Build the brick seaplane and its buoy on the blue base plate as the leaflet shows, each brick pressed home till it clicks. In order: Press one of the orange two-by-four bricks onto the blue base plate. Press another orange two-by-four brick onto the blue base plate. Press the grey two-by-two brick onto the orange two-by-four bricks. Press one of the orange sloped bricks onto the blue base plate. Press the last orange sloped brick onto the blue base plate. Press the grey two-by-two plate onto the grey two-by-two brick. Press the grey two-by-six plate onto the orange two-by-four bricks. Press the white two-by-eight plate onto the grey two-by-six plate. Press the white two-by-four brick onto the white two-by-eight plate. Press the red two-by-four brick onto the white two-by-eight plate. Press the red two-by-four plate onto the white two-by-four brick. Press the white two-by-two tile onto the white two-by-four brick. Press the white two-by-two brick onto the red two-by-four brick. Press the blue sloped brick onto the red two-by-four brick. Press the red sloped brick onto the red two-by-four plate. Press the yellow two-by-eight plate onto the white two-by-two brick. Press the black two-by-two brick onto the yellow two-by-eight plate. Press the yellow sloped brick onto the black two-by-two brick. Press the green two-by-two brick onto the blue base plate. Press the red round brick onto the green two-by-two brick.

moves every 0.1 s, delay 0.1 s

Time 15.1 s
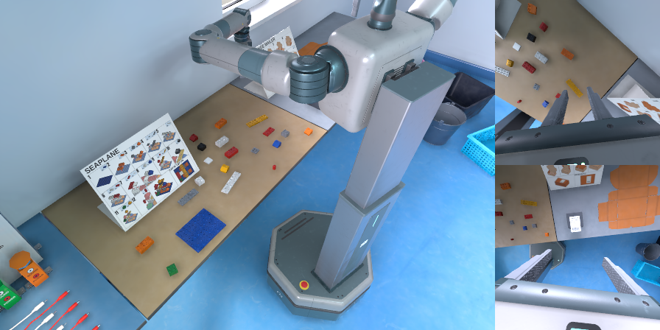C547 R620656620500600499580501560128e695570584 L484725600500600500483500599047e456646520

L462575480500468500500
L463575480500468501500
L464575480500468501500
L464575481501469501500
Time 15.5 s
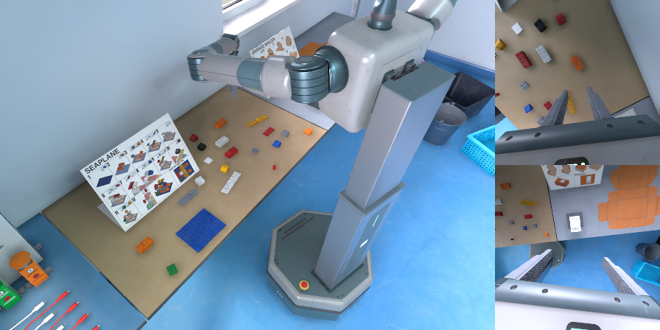C547 R620656620500600500580501560128e695570584 L472749593500600499449501586047e455660513

L465573482501471501500
L471563485501476501500
L479550488501482501500
L487531493501489501500
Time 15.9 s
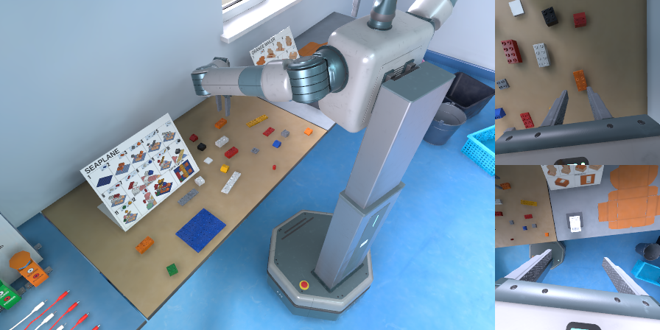C547 R620656620500600500580501560128e695570584 L461773588500600499424501565047e458673509

L494516496
hold
hold
hold
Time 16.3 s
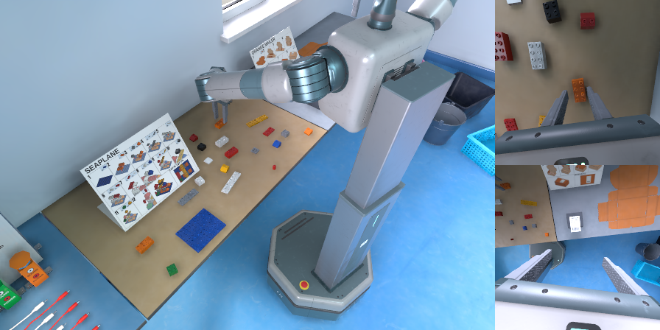C547 R620656620500600500580501560128e695570584 L458781586500600500418500557047e460677509

L500499498
L500501500
L499504503500500499500
L499509504
L500514503
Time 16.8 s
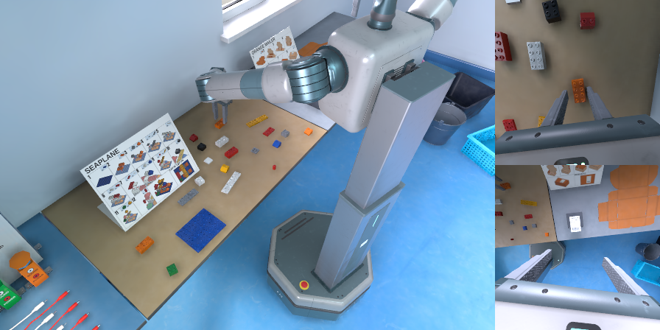C547 R620656620500600500580501560128e695570584 L458782587500600500418500557047e461678510

L500515501
L500513500501500500500
L500508499
hold
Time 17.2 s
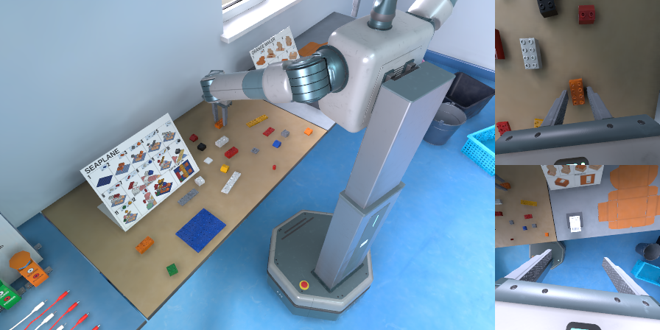C547 R620656620500600499580501560128e695570584 L458787588500600500418500557047e465680512

L500501498500500500460
L500500498500500500460
L500500499500500500460
L500499499500500500490
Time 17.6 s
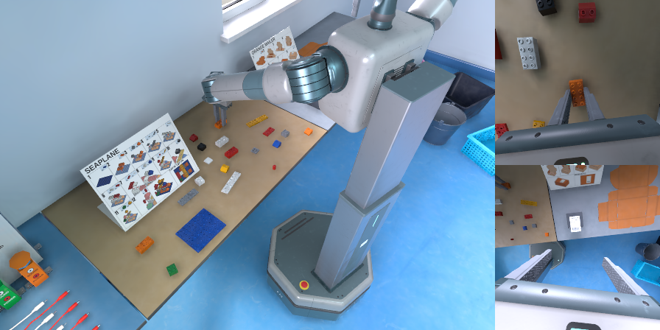C547 R620656620500600500580501560128e695570584 L458788588500600500418500557030e465681512

L500498499500500500490
L500496498500500500490
L501489491
L503479476
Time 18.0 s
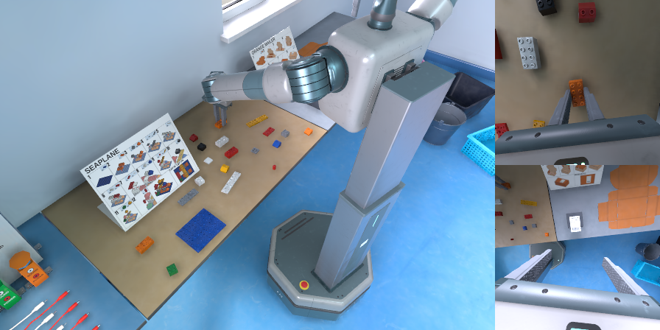C547 R620656620500600499580501560128e695570584 L458788588500600500418500557030e465681512

L505473458
L506474438
L507478425500501499500
L507484417
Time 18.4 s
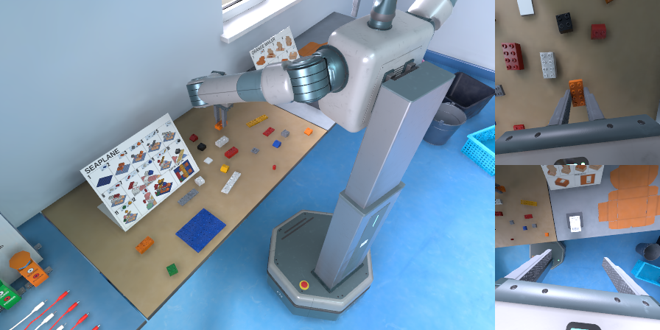C547 R620656620500600499580501560128e695570584 L459780575499600501418499557030e453677500

L506488414
L505491413499501499500
L503492413
L501494412499501499500
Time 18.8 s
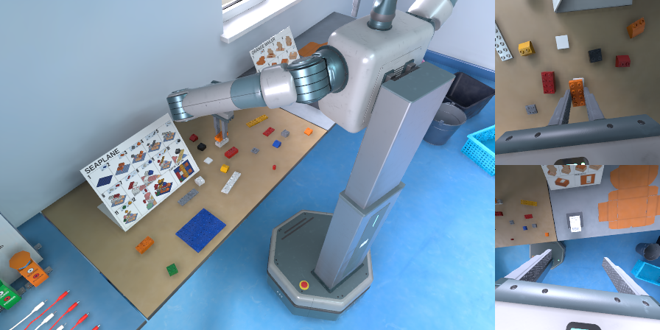C547 R620656620500600499580501560128e695570584 L461777548499600501419499558030e441673477

L499496412499501499500
L498497412e488483428
L497498413500501499500e492481429
L496499413
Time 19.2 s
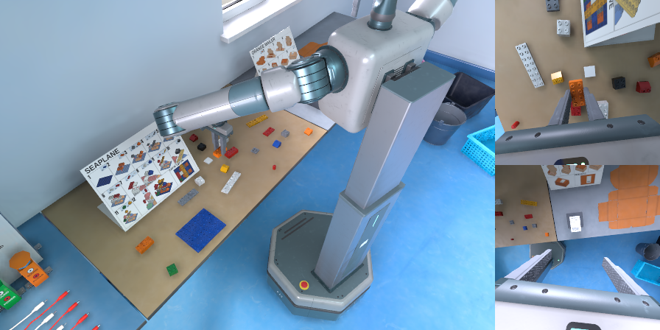C547 R620656620500600499580501560128e695570584 L461775520500600501419500559030e435669452

L495500414500502500500
L495501414
L494501414
L493502414
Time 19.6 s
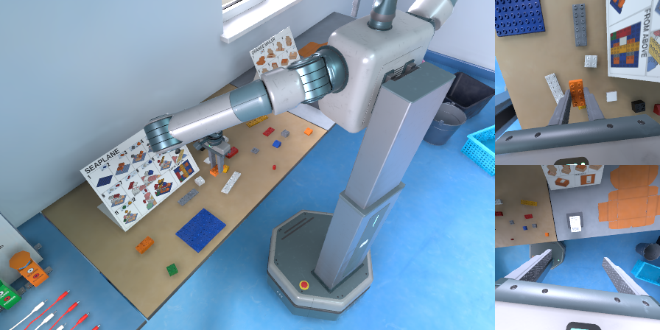C547 R619656620500600499580501560128e695570584 L460776492500600501420499560030e435662428

L493502414499501499500
L493503415
L493504415
L492506415500501500500
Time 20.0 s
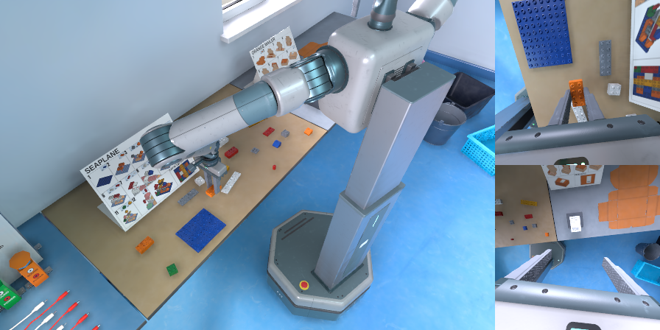C547 R619656620500600500580500560128e695570584 L458777465501600500421500561030e440653407

L492507415
L493509416500501500500
L494511423500501500500
L496514436
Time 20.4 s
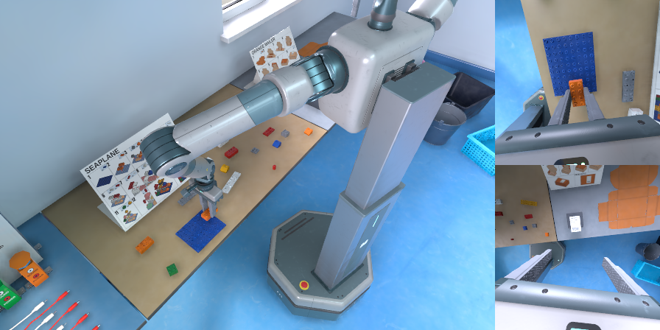C547 R619656620500600500580500560128e695570584 L456780438501600500421500562030e445643392

L497513454
L499509473
hold
L500501495
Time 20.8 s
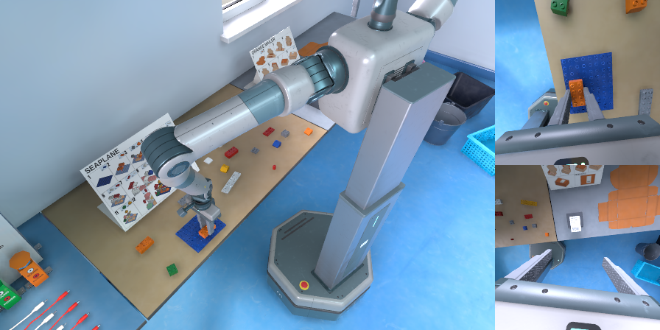C547 R619656620500600500580500560128e694570584 L455784424501600501422500562030e448639388

hold
hold
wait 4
L502499500
hold
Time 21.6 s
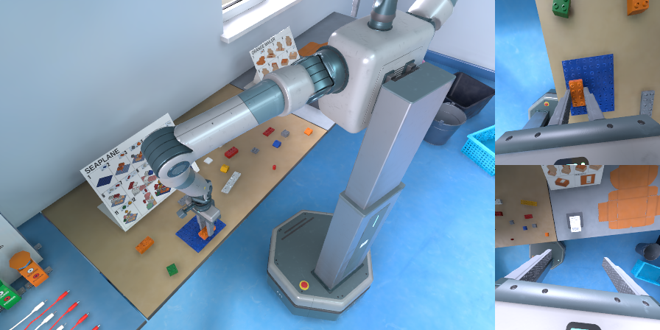C547 R619656620500600500580500560128e694570584 L455784423501600500422500562030e448639388

hold
L501499499
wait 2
L499501499500501501500
L497503499
L497505499
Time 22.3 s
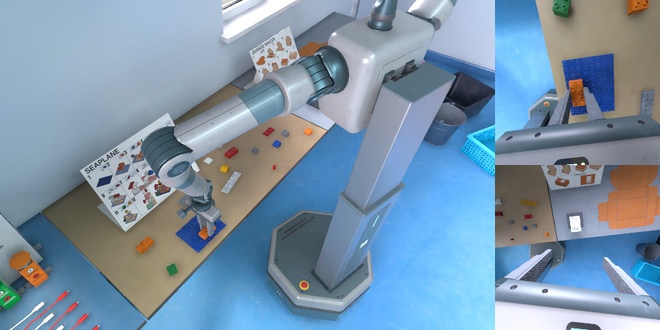C547 R619656620500600500580500560128e694570584 L455784423501600500422500562030e448639388

L498504499500501500500
L500503500
L501501501
L500500501
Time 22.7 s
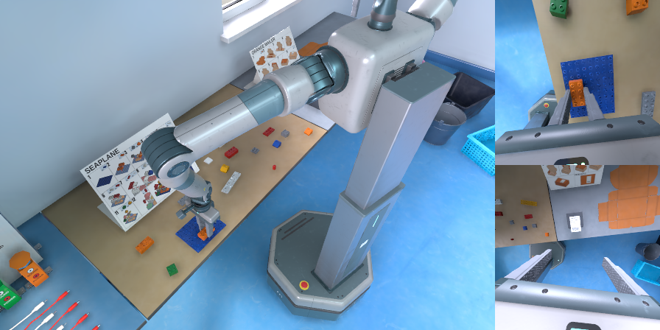C547 R619656620500600500580500560128e694570584 L454786423500600500423500563030e448640389

L499500501
L498500499
L499500497
L501500497
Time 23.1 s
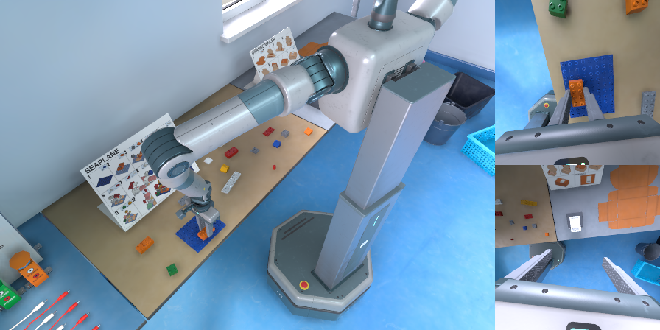C547 R619656620500600500580500560128e694570584 L454786423500600500423500563030e447641389

L503500497
L504500499
L503501501
L501506502
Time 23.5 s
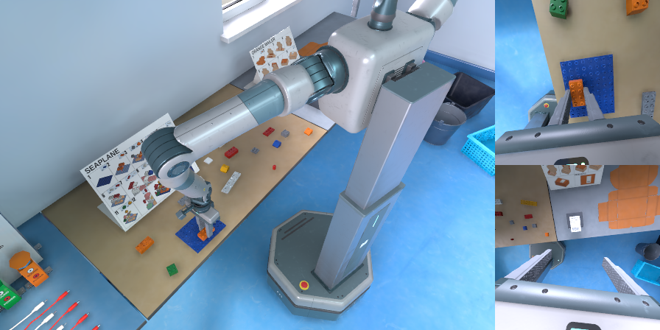C547 R619656620500600500580500560128e694570584 L454786422500600500423500563030e448640389

L500512501
L500514501
hold
hold
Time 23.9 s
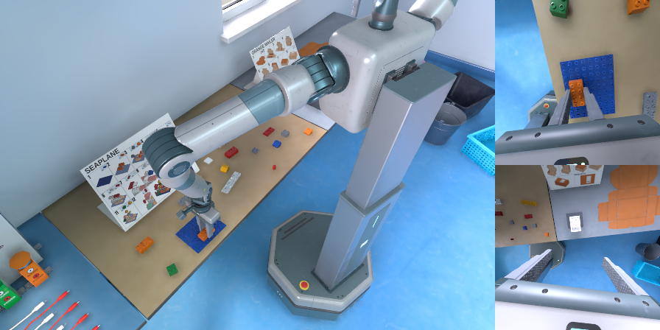C547 R620656620500600500580501560128e694570584 L454787422500600500422500563030e447642389

hold
hold
L501505500
L501500499
L501499499
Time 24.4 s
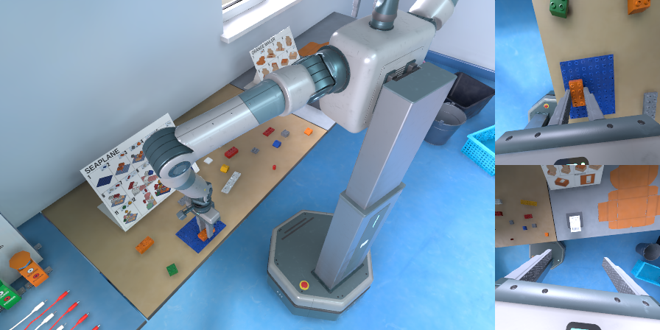C547 R620656620500600499580501560128e694570584 L454787422500600500422500563030e447642389

L501499499500500500511
hold
hold
hold
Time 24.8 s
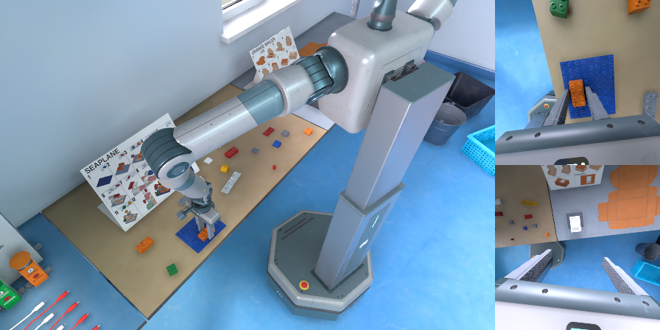C547 R619656620500600500580500560128e694570584 L454787422500600500423500563041e447641389

L501497500
L500488500
L497478499
L482474496
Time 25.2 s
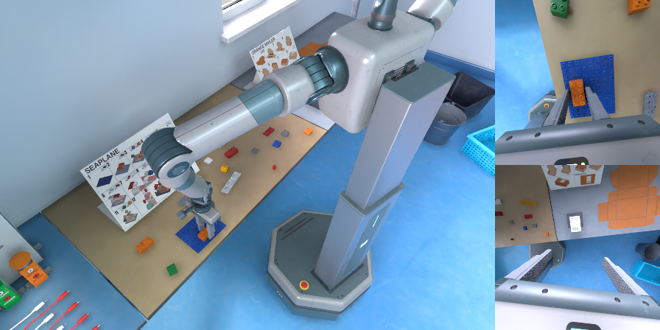C547 R619656620500600500580500560128e694570584 L454786422500600500422500563041e448641389

L465475492
L444482487500499500500
L428488484501499500506
L418494483501498500500
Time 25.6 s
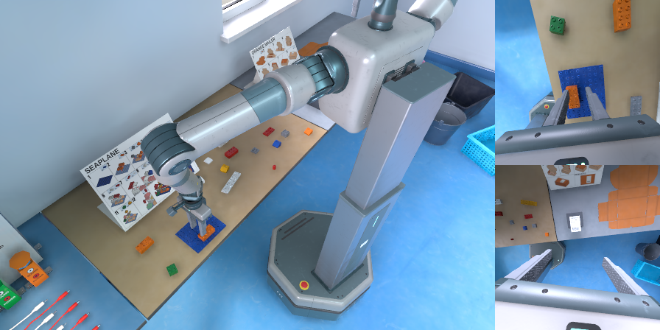C547 R620656620500600500580500560128e694570584 L445778420500600499422500563041e450634385

L414498482
L415502483500498501500
L418505484
L431510487501499501500
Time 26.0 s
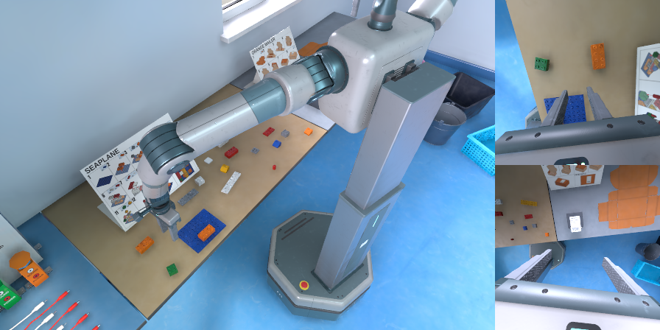C547 R619656620500600500580500560128e694570584 L418777414501600500421501561047e448635387

L447513489e487529525
L468511493
hold
L495502498
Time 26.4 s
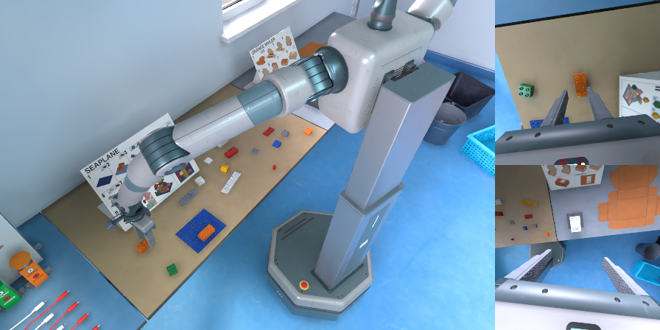C547 R619656620500600500580500560128e695570584 L399781410501600501420500560047e445644394

hold
hold
hold
L499509500499499500500
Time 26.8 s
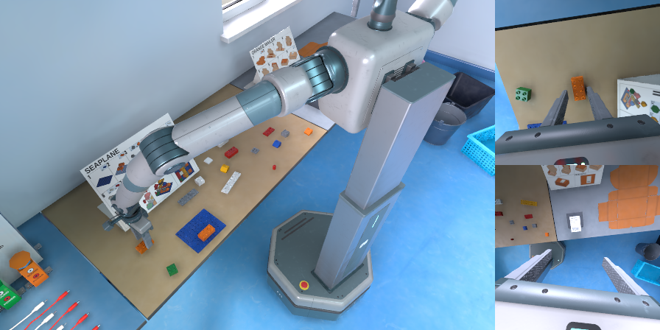C547 R619656619500600500580500560128e695570584 L397782409500600501421500561047e444645395

L497518500
L497520500499499500500
L499515500
hold
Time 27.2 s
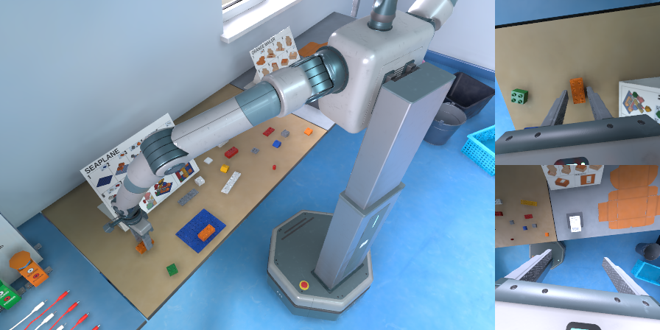C547 R619656620500600500580500560128e695570584 L396786409500600500420500560047e443649398

L501503499500500501460
L501500499500500501460
L501499499500500500460
L501499500500500500490
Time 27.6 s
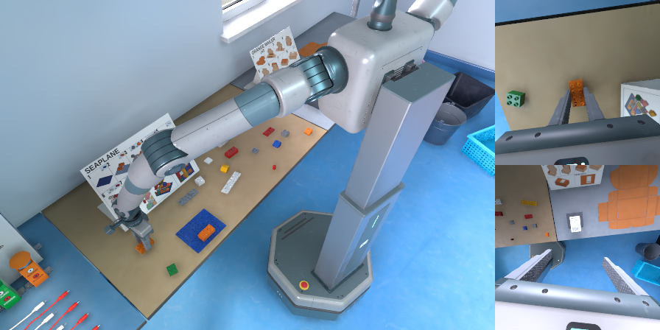C547 R619656619500600500580500560128e695570584 L396788409500600500420500560030e443651399

L500499500500500500490
L500497500500500500490
L503493501
L514486506
L529481513500501500500
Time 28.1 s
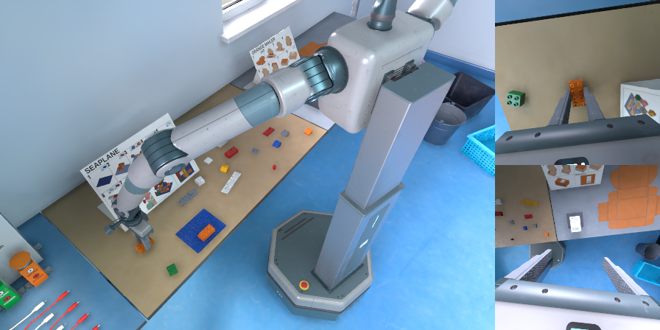C547 R619656620500600500580500560128e694570584 L396788410500600499420500560030e443650399

L547481522
L561483528500502500500
L569487533
L572491535
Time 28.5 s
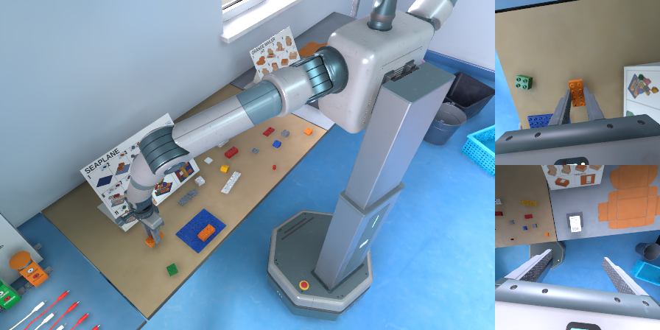C547 R619656619500600500580500560128e694570584 L408783415500600499421500561030e445642393

L571496536501501499500
L568501534501502499500
L558507528
L545510521
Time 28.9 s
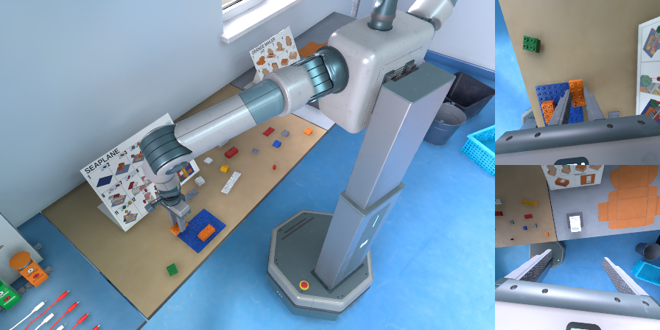C547 R619656620500600500580500560128e694570584 L430781427500600499422500562030e447639390

L528509513
hold
hold
hold
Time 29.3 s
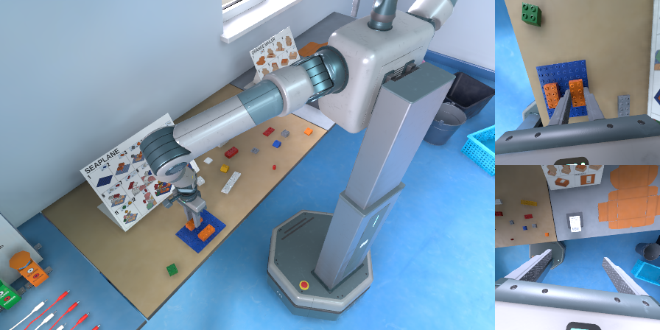C547 R619656620500600500580500560128e694570584 L441784432500600499422500563030e446642392

hold
hold
L501503500500501501500
L501505500
L502505500
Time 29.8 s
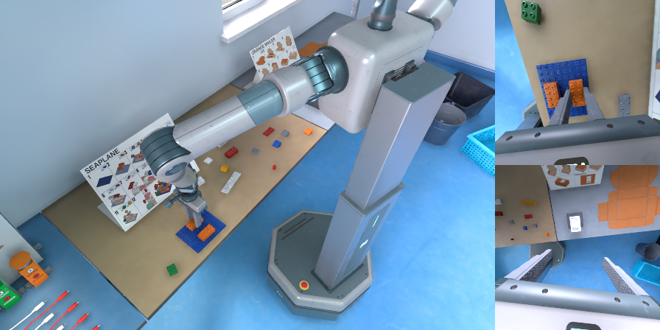C547 R619656620500600500580500560128e694570584 L442784433500600499422500563030e446643392

L501503500
L500501500
L498500500
L498500499
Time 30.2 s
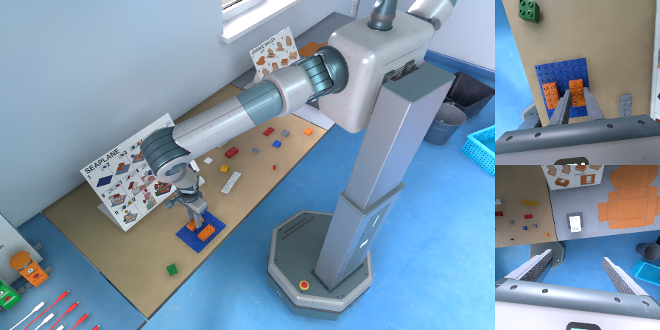C547 R619656620500600500580500560128e694570584 L442786433500600499423500563030e445644393

L499500497
L501500497
L503500497
L503500500
